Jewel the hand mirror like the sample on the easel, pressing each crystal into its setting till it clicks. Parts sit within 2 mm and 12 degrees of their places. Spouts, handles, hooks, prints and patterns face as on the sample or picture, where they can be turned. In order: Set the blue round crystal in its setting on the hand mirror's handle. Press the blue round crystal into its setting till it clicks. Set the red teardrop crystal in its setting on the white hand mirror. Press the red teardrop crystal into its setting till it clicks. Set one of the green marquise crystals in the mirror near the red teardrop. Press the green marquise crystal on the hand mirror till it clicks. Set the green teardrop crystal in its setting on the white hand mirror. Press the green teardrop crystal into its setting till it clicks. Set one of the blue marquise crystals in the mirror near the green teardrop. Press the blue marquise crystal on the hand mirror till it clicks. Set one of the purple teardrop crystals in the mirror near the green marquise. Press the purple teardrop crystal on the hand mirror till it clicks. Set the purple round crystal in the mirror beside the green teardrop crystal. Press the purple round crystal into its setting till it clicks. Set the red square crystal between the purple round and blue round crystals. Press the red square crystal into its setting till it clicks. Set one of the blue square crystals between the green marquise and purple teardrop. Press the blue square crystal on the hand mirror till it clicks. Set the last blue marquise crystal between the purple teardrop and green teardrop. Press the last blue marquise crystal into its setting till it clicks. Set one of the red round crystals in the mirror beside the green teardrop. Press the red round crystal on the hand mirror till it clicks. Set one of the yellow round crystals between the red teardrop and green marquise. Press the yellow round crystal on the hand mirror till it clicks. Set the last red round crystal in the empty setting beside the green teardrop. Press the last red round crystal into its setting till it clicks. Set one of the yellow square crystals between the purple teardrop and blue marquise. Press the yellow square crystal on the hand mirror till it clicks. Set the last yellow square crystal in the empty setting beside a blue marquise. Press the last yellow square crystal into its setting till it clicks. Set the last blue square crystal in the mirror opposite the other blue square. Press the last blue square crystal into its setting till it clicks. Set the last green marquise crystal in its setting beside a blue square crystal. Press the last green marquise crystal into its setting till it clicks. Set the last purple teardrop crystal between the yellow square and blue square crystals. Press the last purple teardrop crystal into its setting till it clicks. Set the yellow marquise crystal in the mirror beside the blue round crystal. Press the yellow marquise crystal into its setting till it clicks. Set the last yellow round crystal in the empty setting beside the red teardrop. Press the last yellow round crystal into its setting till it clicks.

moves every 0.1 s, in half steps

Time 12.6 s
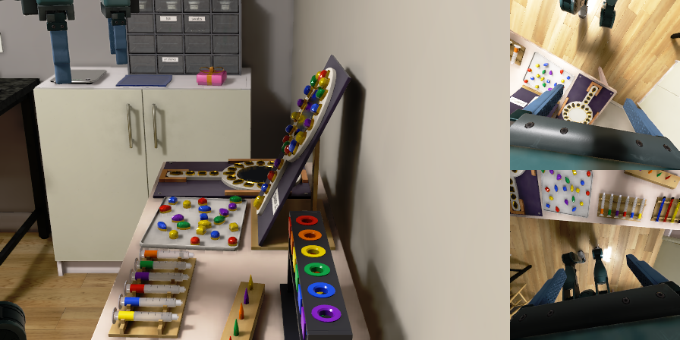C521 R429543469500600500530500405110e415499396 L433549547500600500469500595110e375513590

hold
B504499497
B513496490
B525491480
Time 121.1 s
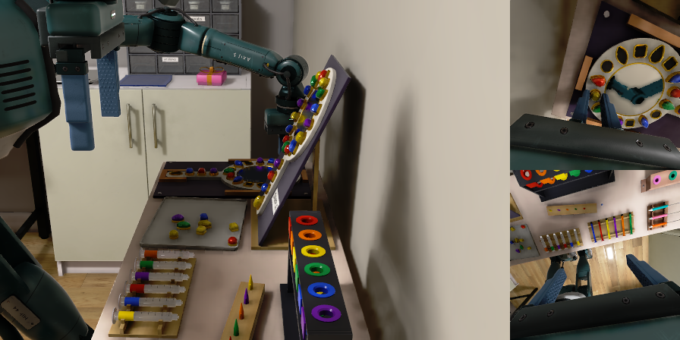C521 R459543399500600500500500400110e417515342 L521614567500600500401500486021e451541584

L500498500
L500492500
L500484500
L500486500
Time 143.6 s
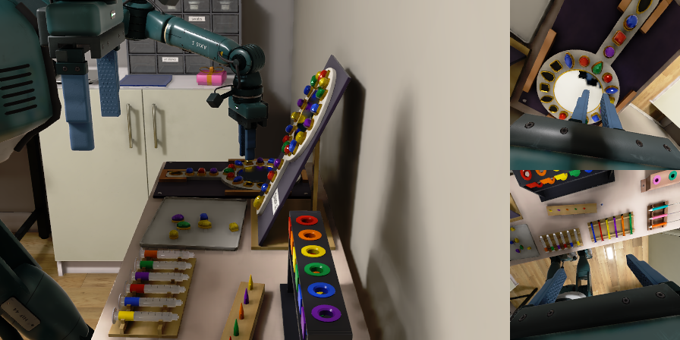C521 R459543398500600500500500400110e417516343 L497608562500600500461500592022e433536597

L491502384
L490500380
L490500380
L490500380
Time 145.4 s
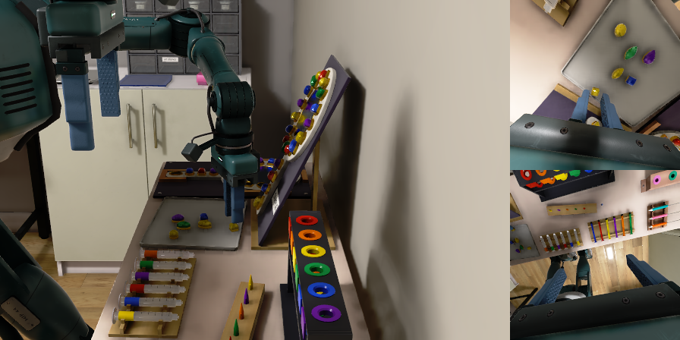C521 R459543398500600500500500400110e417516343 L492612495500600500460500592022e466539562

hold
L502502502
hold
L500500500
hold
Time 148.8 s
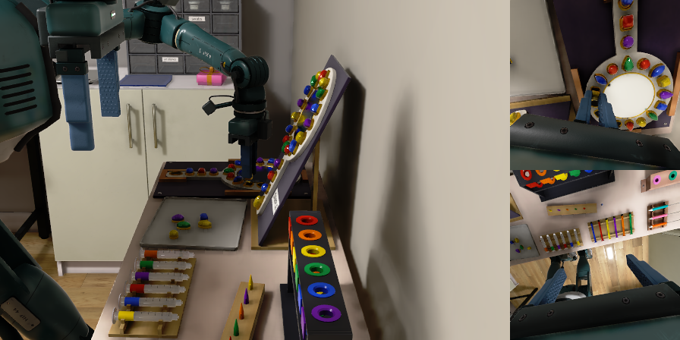C521 R459543399500600500500500400110e417516343 L498610543500600500537500593013e444537591

hold
hold
L500498498
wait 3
L500510500500502498500
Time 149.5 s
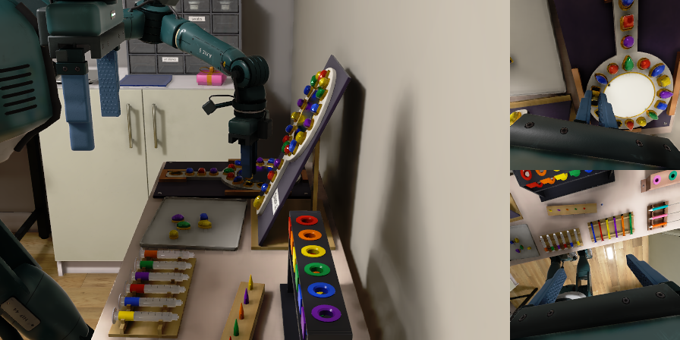C521 R459543399500600500500500400110e417516343 L499610543500600500537500593013e444536590

L502518500
L500518500
L500514500
hold
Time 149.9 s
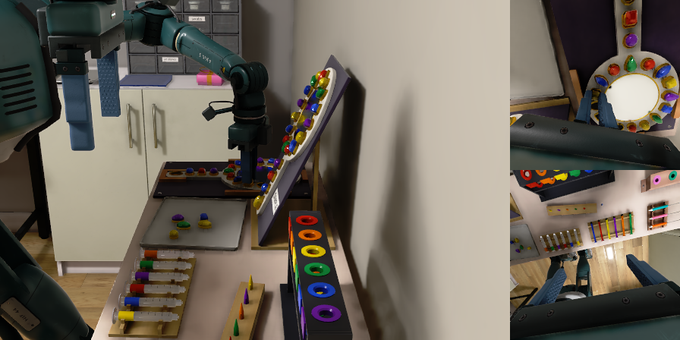C521 R459543399500600500500500400110e417516343 L499613543500600500538500593013e444538590

L500504500502500500510
L500504500502500500506
hold
hold
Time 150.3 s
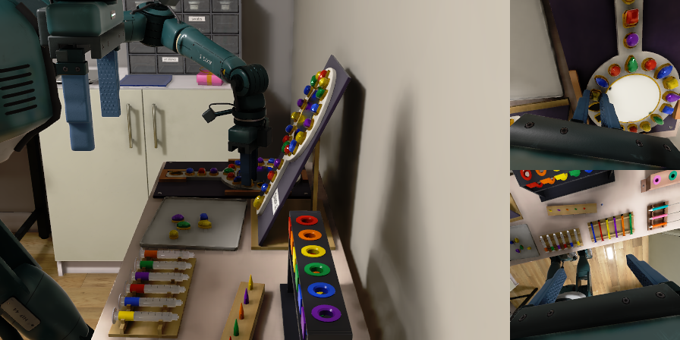C521 R459543398500600500500500400110e417516343 L499614543500600501538499593019e445538590

L500498502
L500490502
L500484500
L500486500
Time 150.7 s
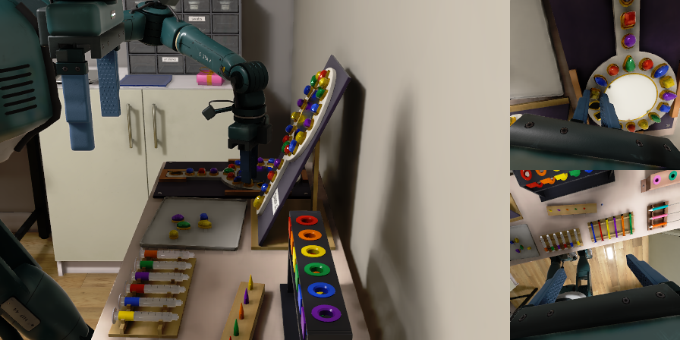C521 R459543399500600500500500400110e417516343 L499612543500600501538499593019e444537590

hold
hold
L500500500500500500481
hold
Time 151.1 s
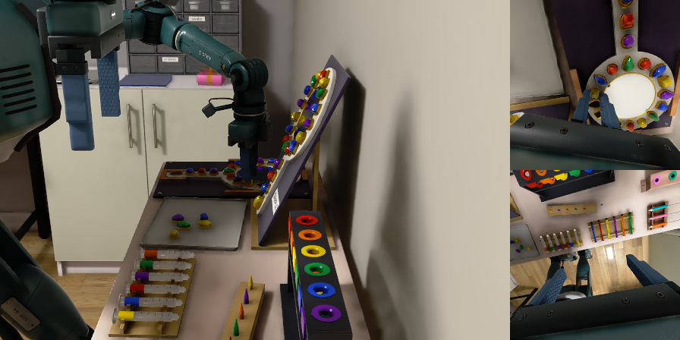C521 R459543398500600500500500400110e417516343 L499611543500600501538499593016e444537590

hold
hold
hold
L498508500
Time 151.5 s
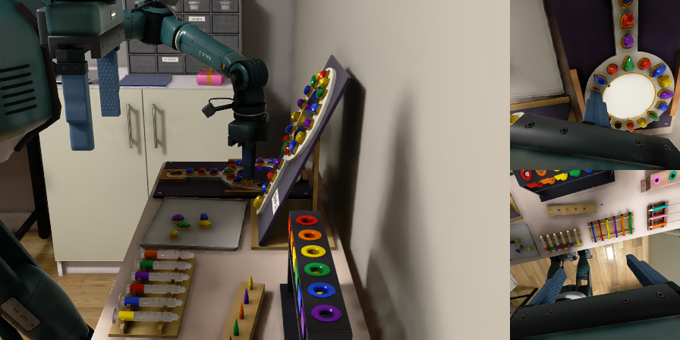C521 R459543398500600500500500400110e417516343 L499611543500600501538499593000e444537590

L496518501
L496522501
L493526503
L491530502
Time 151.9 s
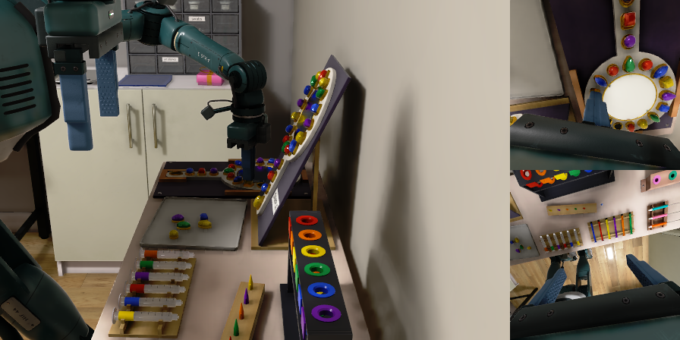C521 R459543398500600500500500400110e417515343 L498612543502600501538498593000e444538591

L491534504
hold
hold
L493524503
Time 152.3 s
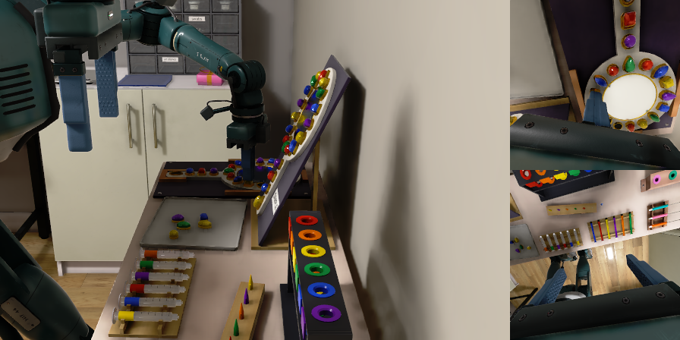C521 R458543398500600500500500400110e417516343 L498612543502600501538498593000e443538591

L498512502e505496497
L498506500
L500500500
L500490500
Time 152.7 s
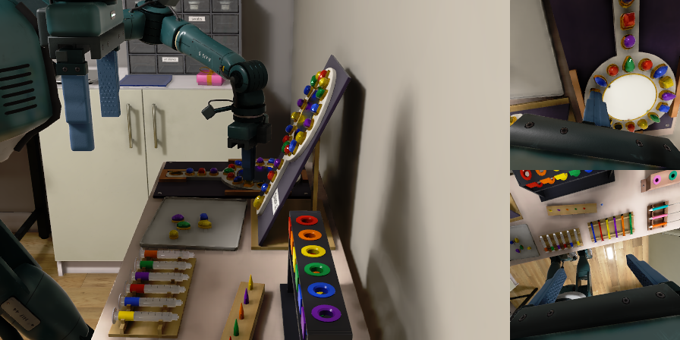C521 R459543398500600500500500400110e417516343 L498612543500600501538499593000e444537590

L498480498500498500522
L493476486500492500500
L485482472500486500500
L477492454500478500500
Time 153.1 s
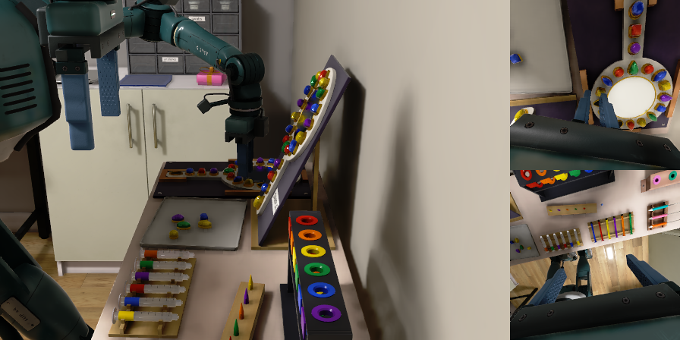C521 R459543399500600500500500400110e417515343 L496608539500600501530499595021e444535590

L468498438498470500500
L458500426498466500500
L453500419500466500500
L452502415500464502500e536498462
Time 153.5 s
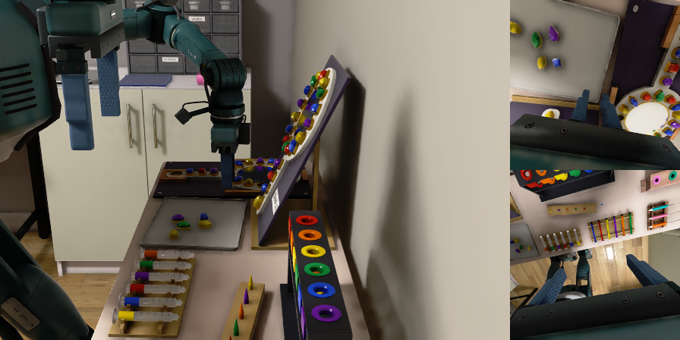C521 R459543399500600500500500400110e417515343 L487608522501600501506499600022e449536586

L454506417500466502500e541498457
L460512427500470500500
L465518440498472500500
L476520458498480500500
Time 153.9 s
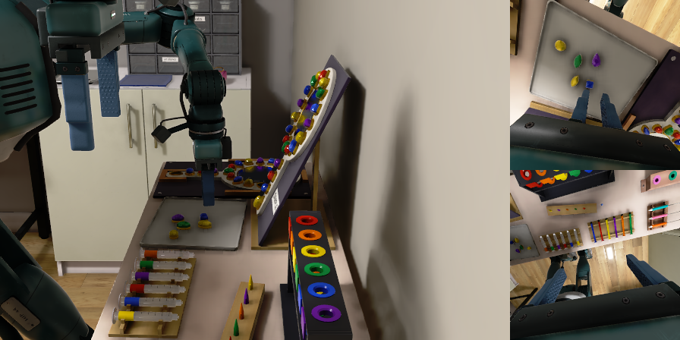C521 R459543398500600500500500400110e417515343 L479611507501600501483499599022e457537577

L485518474498488502500
L494510489
L499502496500498500500
hold
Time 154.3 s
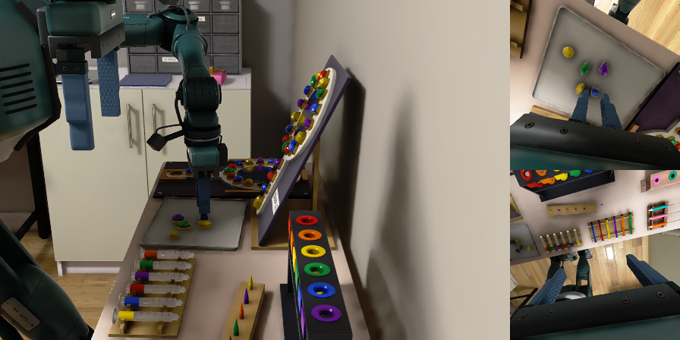C521 R459543399500600500500500400110e417515343 L478613505500600500480500598022e459539575

hold
hold
hold
L502500502
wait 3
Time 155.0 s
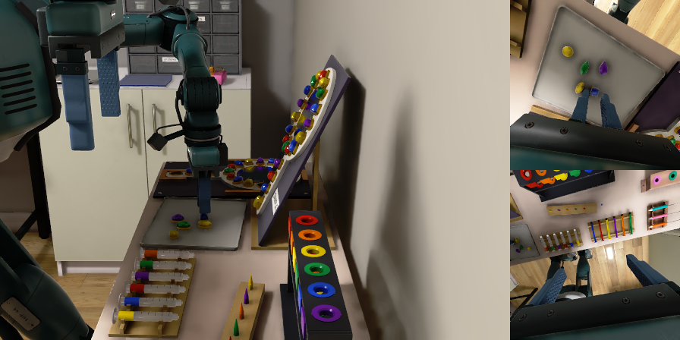C521 R459543399500600500500500400110e417515343 L478613505500600500480500598022e459539575

L500512500
L498520500
L498518500
L500512500
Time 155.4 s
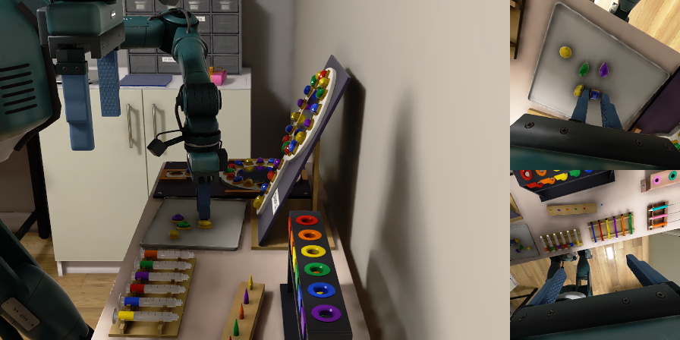C521 R459543399500600500500500400110e417515343 L478616505500600500480500598022e459540574

L500508500
L500504500500500500478
hold
hold
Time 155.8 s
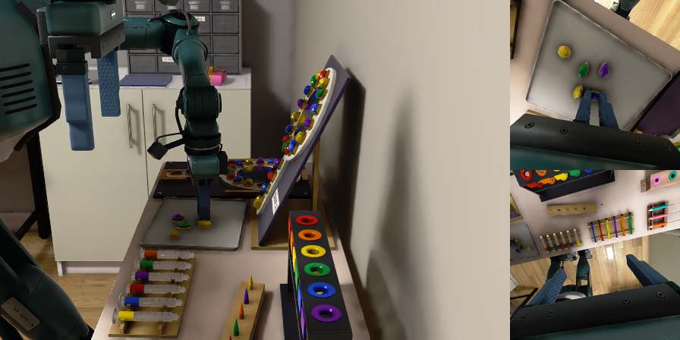C521 R459543398500600500500500400110e417515343 L478617505500600501480500598014e459541574

hold
L500498500
L500490500
L502478502500498500500
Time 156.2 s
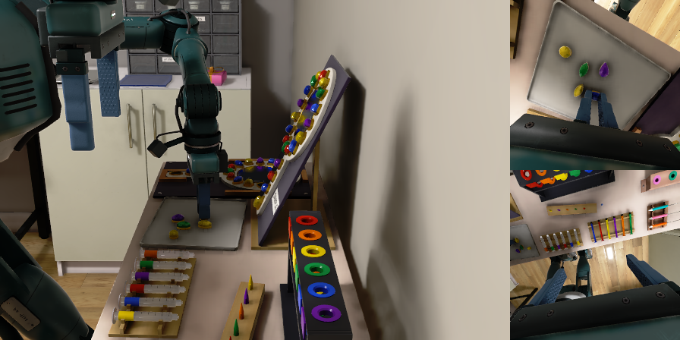C521 R459543398500600500500500400110e417515343 L478615505500600500480500598013e459540574

L511468515
L524466531500496500500
L538472555500492500500
L548482575500488500500
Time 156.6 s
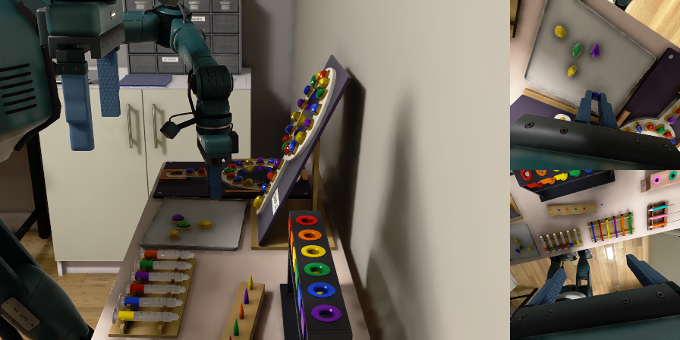C521 R459543398500600500500500400110e417515343 L484609514500600500475500597013e455537579

L555492593500488500500
L557498599500490500500
L565500601500488500500e467496532
L571502592498488500500e482498517
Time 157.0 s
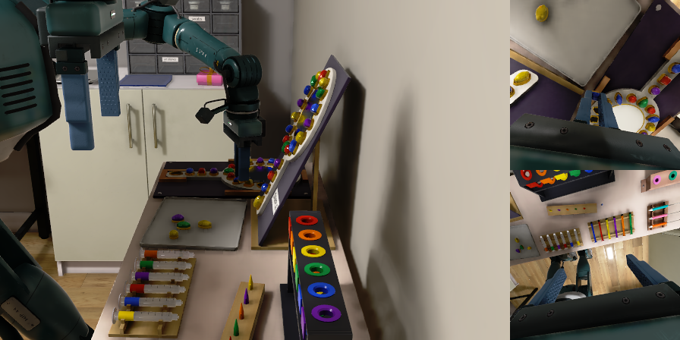C521 R459543399500600500500500400110e417515343 L497608536500600499466501594013e447536588

L576506568496490499500e502500500
L575510544496492499500
L558510518498494500500
L535508501500496500500
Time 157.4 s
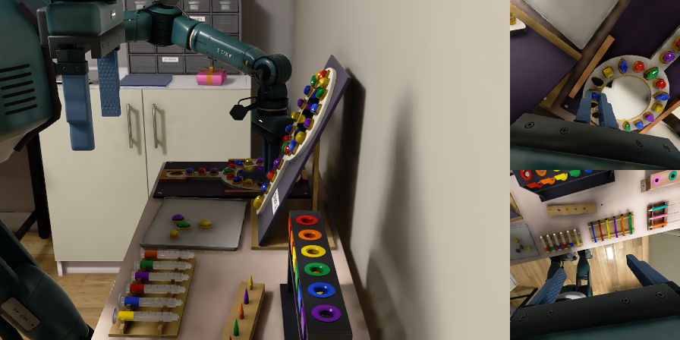C521 R459543398500600500500500400110e417516343 L511610544499600496461503592013e449537586

L517504497
hold
hold
hold
hold
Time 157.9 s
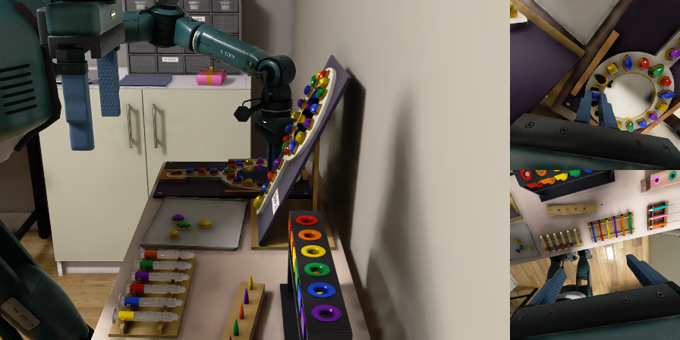C521 R459543398500600500500500400110e417515343 L512610544500600497461503592013e451538584

L500510498
L500518498500498500500
L500518498
L500512498
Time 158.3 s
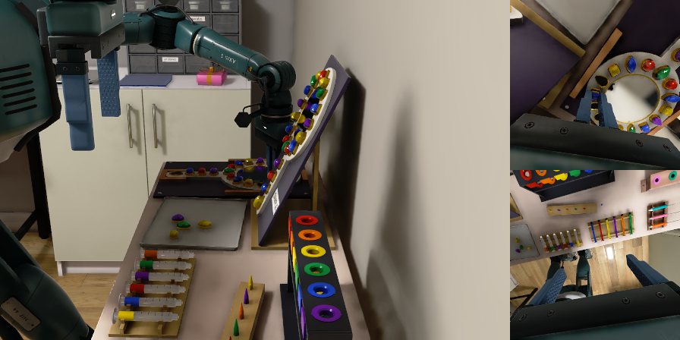C521 R459543399500600500500500400110e417515343 L512613543500600497460503592013e451539584

L500508500
L500504500500500500510
L500504500500500500506
L500502500
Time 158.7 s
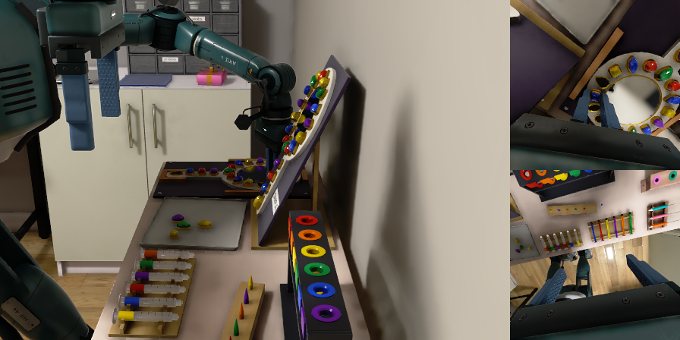C521 R459543399500600500500500400110e417516343 L512614543500600497460503592019e451539584

hold
hold
L500490500
L500484500
L500486500
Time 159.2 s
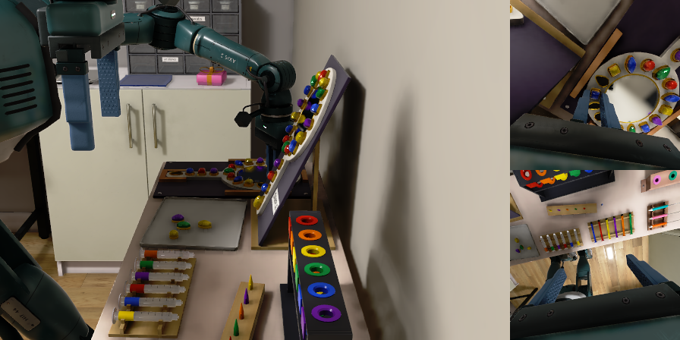C521 R459543399500600500500500400110e417515343 L512612543500600497460503592019e451539584

L500494500
hold
L500500500500500500481
hold
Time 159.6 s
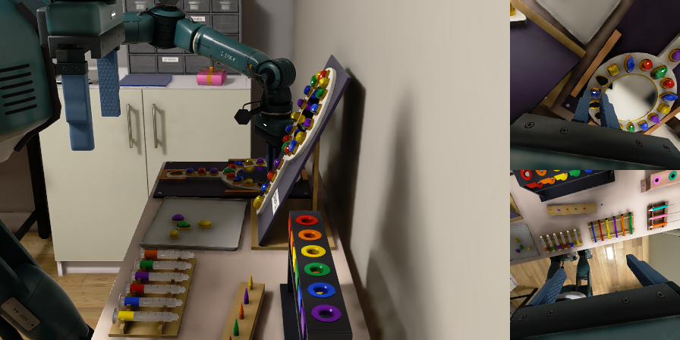C521 R459543398500600500500500400110e417516343 L512611543500600497460503592013e451538584

hold
hold
hold
L498510500
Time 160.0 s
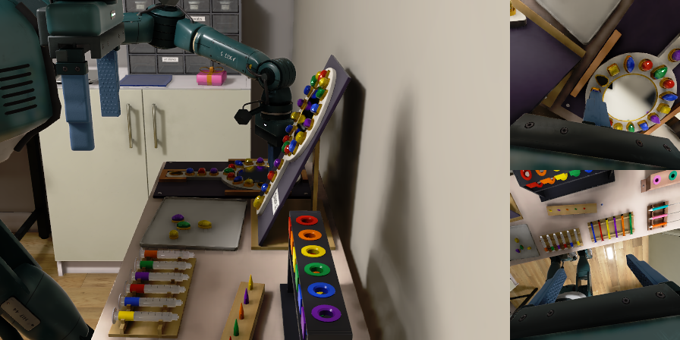C521 R459543398500600500500500400110e417515343 L512612543500600497460503592000e451538584

L496518501
L495522503
L493530503
L491536504
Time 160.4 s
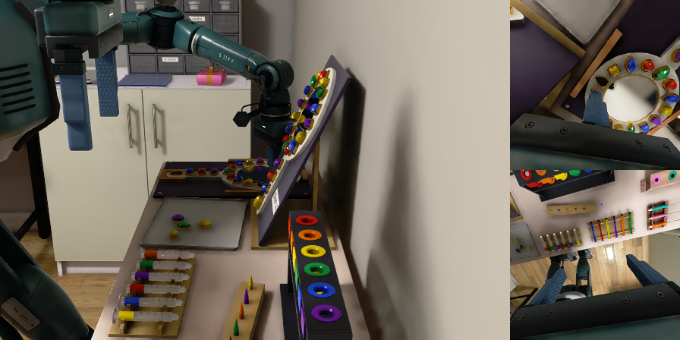C521 R458543398500600500500500400110e417515343 L512612543501600497460504592000e451539584

L491538504
hold
hold
L493526503
L496516501
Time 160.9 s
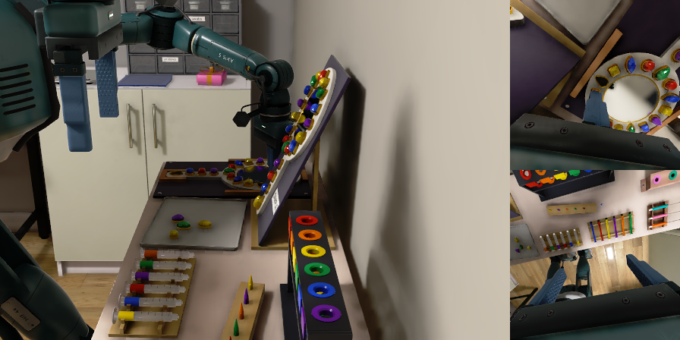C521 R459543398500600500500500400110e417516343 L512612543501600497460504592000e451539585

L498508500
L500502500
L500492500
L498480498500498500530
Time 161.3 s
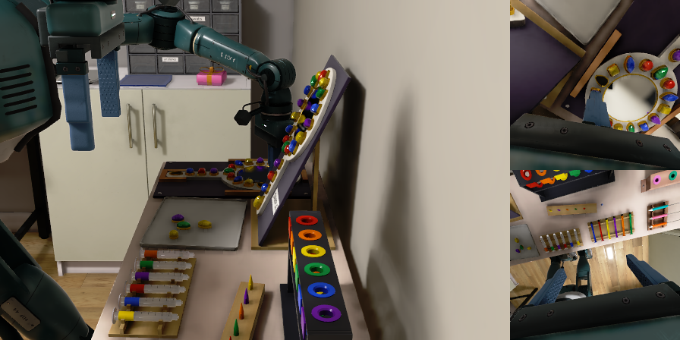C521 R459543399500600500500500400110e417516343 L512611543500600497460503591000e451539584

L486476491500488500500
L469482480502478500500
L450490463502464500500
L435498446504452501500e497490505
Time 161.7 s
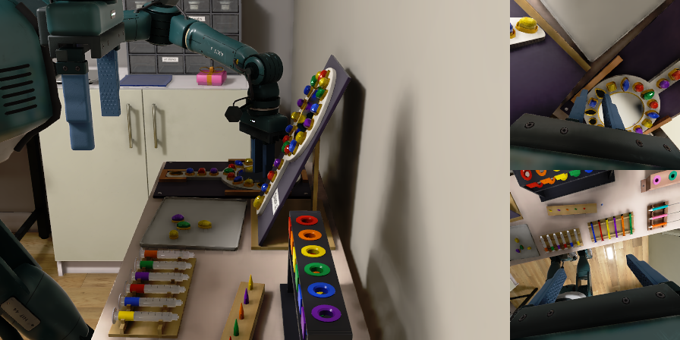C521 R459543399500600500500500400110e417515343 L504608537500600498441502581030e449537586

L426500432504446501500e503490495
L422500421504444501500e513492488
L425502415502446502500
L428500412500446502500
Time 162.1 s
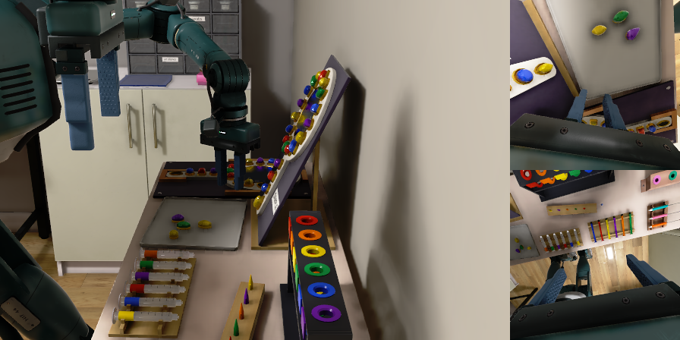C521 R459543399500600500500500400110e417515343 L488608519500600501414500551030e452535584

L427500410498446502500
L430502414500446500500
L436512424500450500500
L447520438498458500500
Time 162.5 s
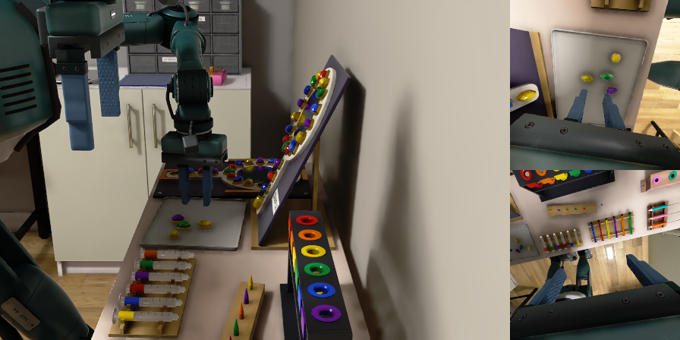C521 R459543398500600500500500400110e417515343 L473610501501600501401500516030e460538574

L462522456498470502500
L477518473500480502500
L490510488500490500500
hold
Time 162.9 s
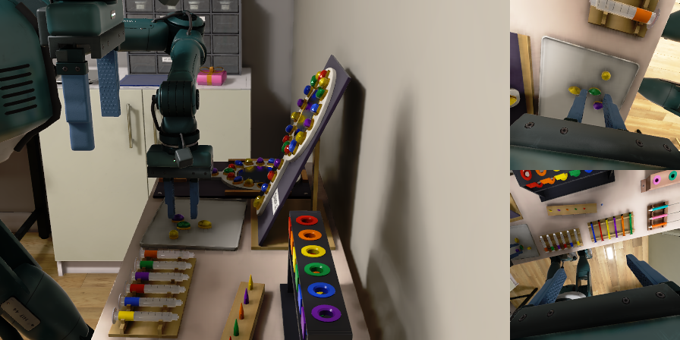C521 R459543398500600500500500400110e417515343 L469613496501600501400501503030e463541569

hold
L500512500
L500520500500498502500
L500518500
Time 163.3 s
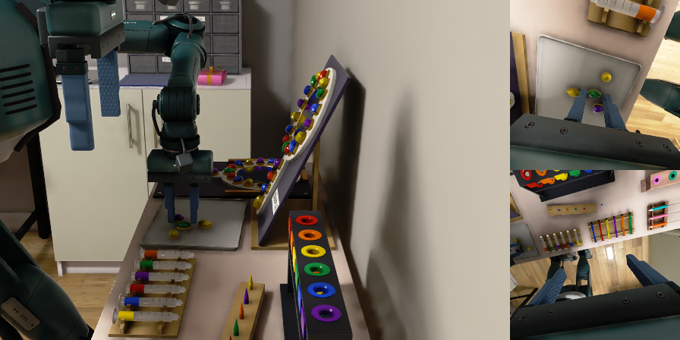C521 R459543398500600500500500400110e417516343 L469615496500600500400500502030e463542568

L502512500
L500508500e502494498
Le502492498
L500500500
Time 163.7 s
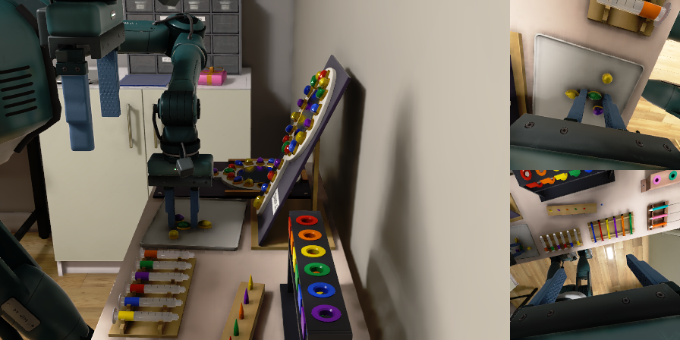C521 R459543398500600500500500400110e417516343 L469617496500600500400500502030e463542568

hold
L500500500500500500470
hold
hold
hold
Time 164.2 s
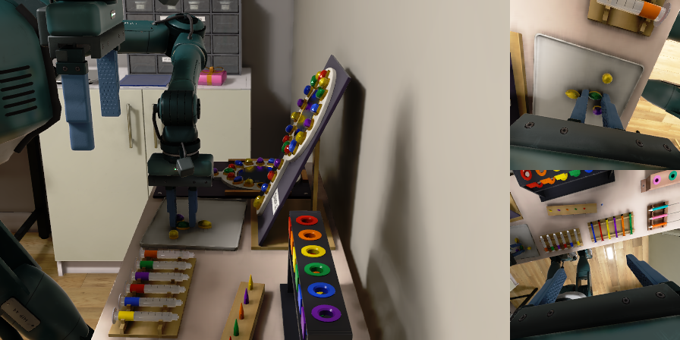C521 R459543398500600500500500400110e417516343 L469617496500600500400500502024e463542568

hold
L500490500
L502478502
L512468513500506498500
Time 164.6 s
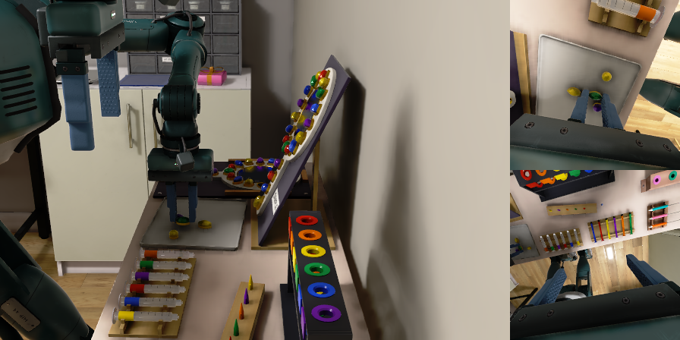C521 R459543398500600500500500400110e417516343 L469613497500600500400500503023e463541568

L523466525500514500500
L538472544500522500500
L550482563500528500500
L557492579500530500500
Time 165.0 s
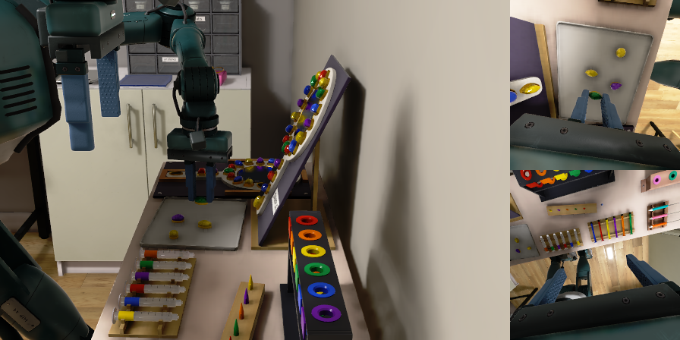C521 R459543398500600500500500400110e417516343 L478608508500600500402500520023e458537576

L560498586500530500500
L562500588500530500500
L562500588502530498500
L564500588502530498500e475492523
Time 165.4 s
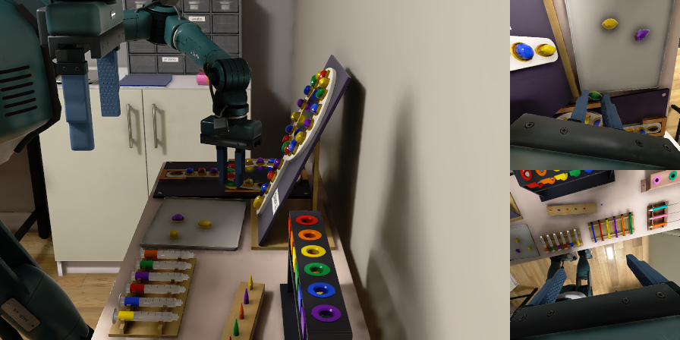C521 R459543399500600500500500400110e417516343 L491608528500600500409500542023e449536586

L566500585500530500500
L573502580500530500500
L578504569500530500500
L579506551500528498500
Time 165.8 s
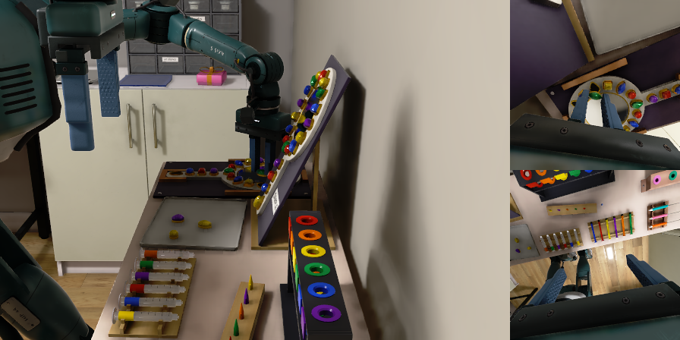C521 R459543399500600500500500400110e417515343 L508608544499600500420499560023e448536587

L571508531500524498500
L552508515502518498500
L532508504502512498500
L515504499500506498500
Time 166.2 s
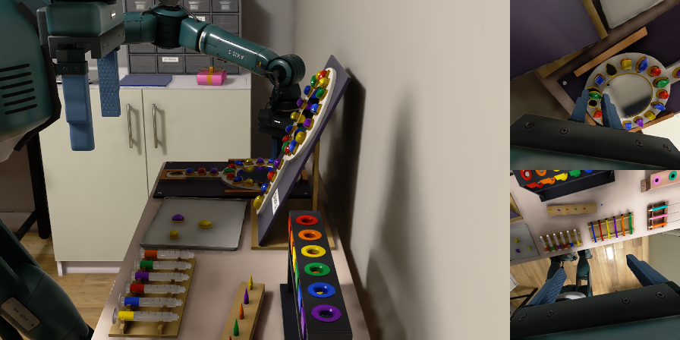C521 R459543398500600500500500400110e417515343 L517610548500600501428499569023e453538582

L504502499
hold
L500500500
hold
L500508498500502500500
L502516500500504502500
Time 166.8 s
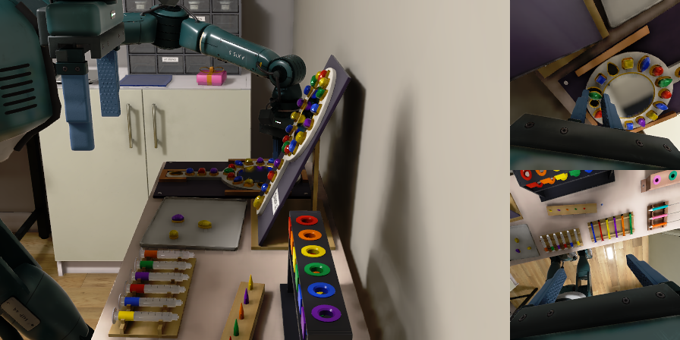C521 R459543398500600500500500400110e417515343 L518611547500600500429500570023e454538582

L502518500
L500512500
L498506500
L500504500500500498510
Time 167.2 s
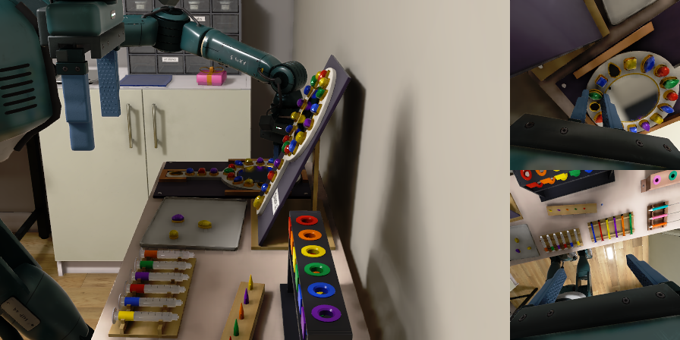C521 R459543398500600500500500400110e417515343 L518614547499600500429499571023e454540581

L500502500500500500506
hold
hold
L500498500
